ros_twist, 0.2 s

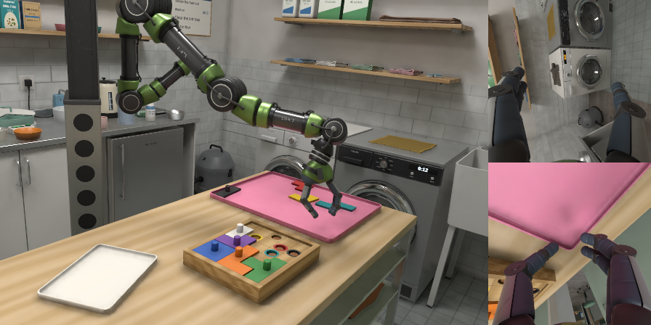R 531 -660 74, 17 -26 -95, 94 -25 24, 33, tips 0 -26 145, 12 24 146, -12 25 147. L 519 271 274, 88 16 -44, -44 -8 -90, 126, tips 0 75 145, 12 -74 147, -12 -74 147. Base. Camera -104 -1622 548, 35 89 -29, 94 -34 7

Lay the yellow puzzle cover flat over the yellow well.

right_twist: {linear: {x: 0.109, y: 0.260, z: -0.001}, angular: {x: 0.17, y: -0.37, z: -1.30}}
right_gripper: {position: 0.033}
right_thumb: {thumb_x: 0.000, thumb_y: 0.000, thumb_z: 0.000}
right_index: {index_x: 0.000, index_y: 0.000, index_z: 0.000}
right_middle: {middle_x: 0.000, middle_y: 0.000, middle_z: 0.000}
left_twist: {linear: {x: 0.000, y: 0.000, z: 0.000}, angular: {x: 0.00, y: 0.00, z: 0.00}}
left_gripper: {position: 0.126}
left_thumb: {thumb_x: 0.000, thumb_y: 0.000, thumb_z: 0.000}
left_index: {index_x: 0.000, index_y: 0.000, index_z: 0.000}
left_middle: {middle_x: 0.000, middle_y: 0.000, middle_z: 0.000}
cmd_vel: {linear: {x: 0.000, y: 0.000}, angular: {z: 0.00}}
